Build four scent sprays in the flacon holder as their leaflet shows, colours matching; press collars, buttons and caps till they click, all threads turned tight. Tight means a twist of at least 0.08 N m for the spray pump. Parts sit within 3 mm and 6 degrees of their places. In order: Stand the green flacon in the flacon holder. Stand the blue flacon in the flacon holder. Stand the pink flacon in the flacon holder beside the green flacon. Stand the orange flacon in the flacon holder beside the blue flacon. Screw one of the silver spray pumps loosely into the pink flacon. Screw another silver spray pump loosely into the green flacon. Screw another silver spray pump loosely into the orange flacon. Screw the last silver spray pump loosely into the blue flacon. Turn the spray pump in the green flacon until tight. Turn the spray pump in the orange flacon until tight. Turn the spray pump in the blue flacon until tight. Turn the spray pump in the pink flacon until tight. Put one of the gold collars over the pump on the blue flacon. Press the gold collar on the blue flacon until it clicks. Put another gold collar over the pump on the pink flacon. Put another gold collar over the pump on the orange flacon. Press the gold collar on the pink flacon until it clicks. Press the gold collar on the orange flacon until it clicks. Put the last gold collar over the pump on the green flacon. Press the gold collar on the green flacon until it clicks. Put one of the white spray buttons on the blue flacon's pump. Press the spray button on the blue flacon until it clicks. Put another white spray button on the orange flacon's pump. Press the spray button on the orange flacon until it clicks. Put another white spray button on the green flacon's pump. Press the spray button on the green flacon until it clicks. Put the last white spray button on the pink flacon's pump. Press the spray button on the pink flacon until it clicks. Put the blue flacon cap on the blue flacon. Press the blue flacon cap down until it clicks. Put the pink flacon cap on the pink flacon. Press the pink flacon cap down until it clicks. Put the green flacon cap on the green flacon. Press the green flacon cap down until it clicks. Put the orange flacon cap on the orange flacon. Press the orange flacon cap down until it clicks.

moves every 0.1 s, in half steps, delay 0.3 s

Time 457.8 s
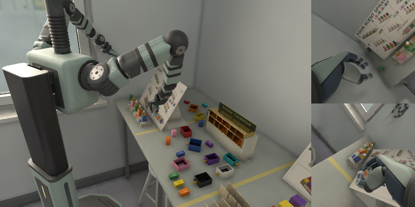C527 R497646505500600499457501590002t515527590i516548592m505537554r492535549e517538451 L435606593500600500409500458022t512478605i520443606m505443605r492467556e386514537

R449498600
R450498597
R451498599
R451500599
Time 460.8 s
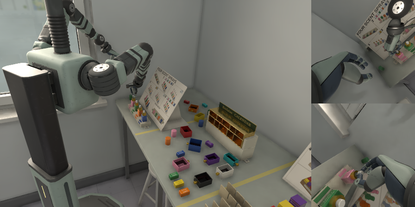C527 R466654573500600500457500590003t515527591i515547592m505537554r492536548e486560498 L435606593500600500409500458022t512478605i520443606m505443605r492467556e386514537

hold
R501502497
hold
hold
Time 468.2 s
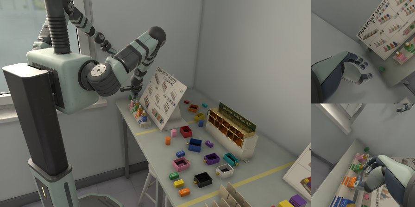C527 R469645537500600500481500598012t514522591i514557591m506537563r492534556e500539481 L435604593500600500409500458022t512478605i520443606m505443605r492467556e385513535

hold
hold
hold
B500500498
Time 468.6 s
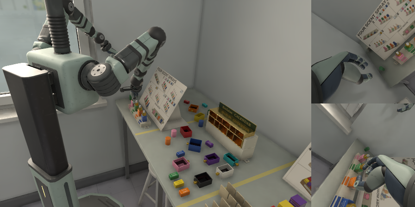C527 R469645537500600499481501598012t514522591i514557591m506537563r492534556e500540481 L435603593500600500409500458022t512478605i520443606m505443605r492467556e385513535

B501501492
B502502482
B503503472
B503503463
B504504455
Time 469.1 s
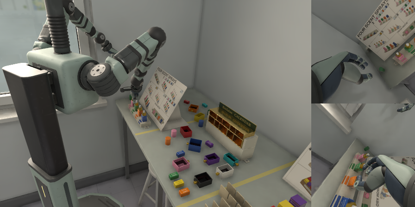C527 R471645536500600499483501599012t514522591i514557591m506537563r492534556e501540479 L438603592500600500408500460022t512478604i520443606m505443605r492467556e387513536

B505505447
B506505440
B507505433
L500498497 B507506428
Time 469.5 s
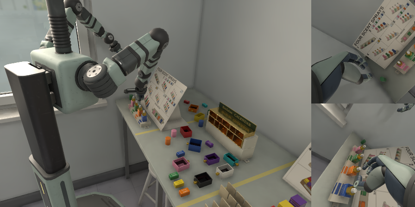C527 R481645528500600499496501600012t514522591i514557591m506537563r492534556e503540468 L456604589500600500404500472022t512478605i520443606m505443605r492467556e398513539

B507507423
B508507420
B508507418
B508507417
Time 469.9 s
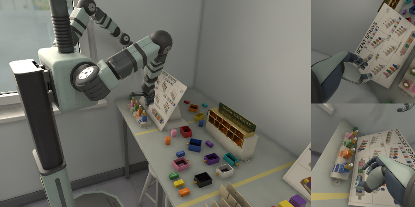C527 R496645513500600499517501599012t514522591i514557591m506537563r492534556e505540450 L484604578500600500400500492022t512478605i520443606m505443605r492467556e417513541

B508507415
B509507416
B508507420
B508507423
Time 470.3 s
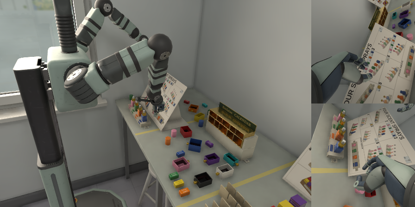C527 R508645493500600500540501592012t514522591i514557591m506537563r492534556e502540429 L512603558500600500401500517022t512478605i520443606m505443605r492467556e439513539

B507506427
B507505432
B506505437
B505505445
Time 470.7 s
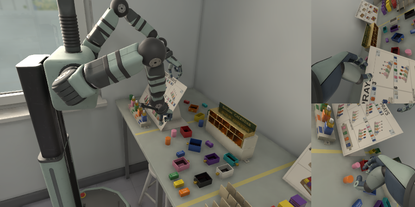C527 R515645471500600500560501580012t514522591i514557591m506537563r492534556e495540410 L534604534500600500408500539022t512478605i520443606m505443605r492467556e458513532

B504504453
B504504460
B503503469
B502502479
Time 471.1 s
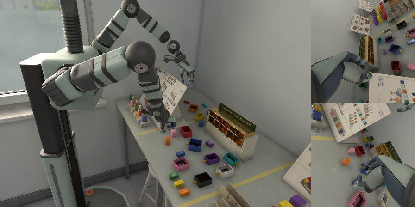C527 R517645454500600500572500569012t514522591i514557591m506537563r492534556e486540398 L546603513500600500415500553022t512478604i520443606m505443605r492467556e471513524

B501501489
hold
hold
hold
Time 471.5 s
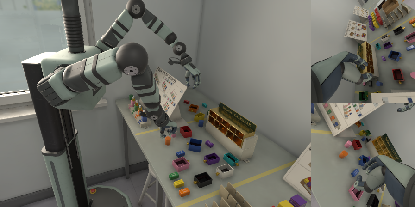C527 R517645448500600500577500564012t514522591i514557591m506537563r492534556e483540394 L550603504500600500419500559022t512478605i520443606m505443605r492467556e475513520

hold
R498500500
hold
hold
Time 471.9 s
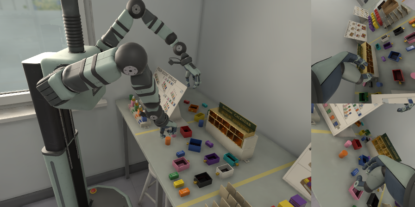C527 R517645448500600500577501564012t514522591i514557591m506537563r492534556e483540394 L550603504500600500419500559022t512478605i520443606m505443605r492467556e475513520

hold
L506512506500484500500t500503500i500497500m500497500
L515528511500468500500t500506500i500494500m500493500
L525546517500450500500t500508500i500492500m500492500
L531556522500438500500m500494500
L535562524502432500500
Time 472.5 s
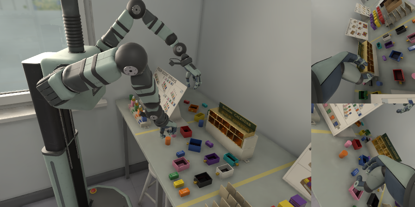C527 R517645448500600500577501564012t514522591i514557591m506537563r492534556e483540394 L552606506499600500413500550027t512481605i520441606m505440605r492467556e477514519

L537564524502430498500
L535562526502430498500
L535564526500430498500
L535564526500430498500
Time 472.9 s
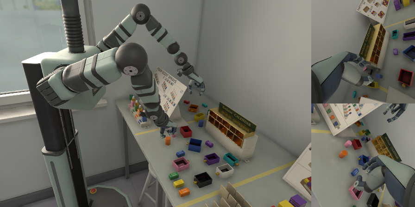C527 R517645448500600500577501564012t514522591i514557591m506537563r492534556e483540394 L559619510499600500400499505039t512486604i520435606m505435606r492467556e484521511

L535564524500430500500
L535564524502430500500
L531566520502434500500
L523570517500450498500
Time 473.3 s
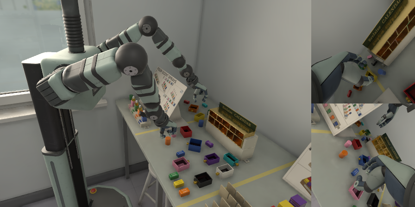C527 R517645448500600500577500564012t514522591i514557591m506537563r492534556e483540394 L567633516500600500411499455039t512486604i520435606m505434606r492467556e493535504

L515570513500470498500
L507568510
L500566504
L498556500500500498500
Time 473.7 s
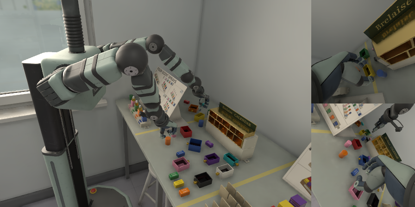C527 R517645448500600500577501564012t514522591i514557591m506537563r492534556e483540394 L573648520500600500433500426039t512487604i520435606m505434606r492467556e500555501

L498546500
L498526500500500500500
hold
hold
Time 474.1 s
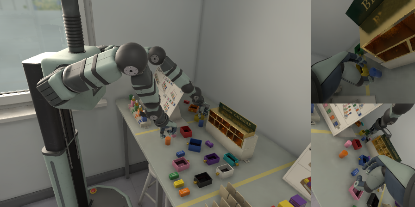C527 R517645448500600500577500564012t514522591i514557591m506537563r492534556e483540394 L574659520500600500434500425039t512487604i520435606m505434606r492467556e501564501

hold
hold
L498512504
L499526510
L497534510
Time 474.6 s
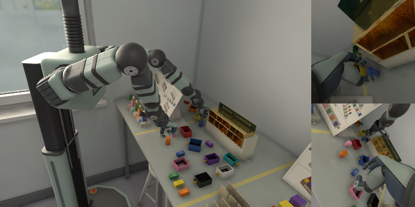C527 R517645448500600500577500564012t514522591i514557591m506537563r492534556e483540394 L574661520500600500434500425039t512487604i520435606m505434606r492467556e501568502

L496528504
L496516500
hold
hold
